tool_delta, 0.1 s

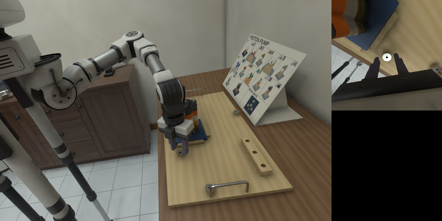R -29 455 483, 0 100 0, 81 0 -58, 40. Base. Camera 504, -9 52 85, 99 17 0

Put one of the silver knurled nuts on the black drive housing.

R500500512499499500500 B500500500
